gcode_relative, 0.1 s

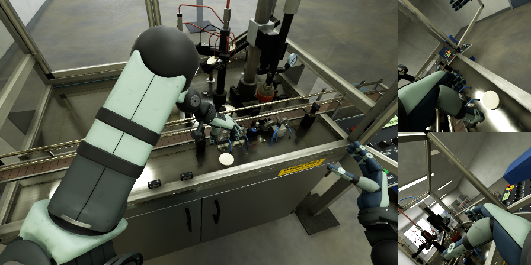R 511 -121 250, 42 89 17, 90 -43 4, 81, tips 13 -10 103, 18 89 104, 3 90 105, -11 90 102. L 534 173 113, 1 -9 -100, -64 77 -8, 68, tips 13 1 105, 18 -80 105, 3 -79 105, -10 -81 102. Camera 124 38 623, 58 33 -74, 49 -87 0

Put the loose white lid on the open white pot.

T2 G91 G1 X1.8 Y-4.7 Z-5.2 A1.1 B0.3 C-1.8 S68.0
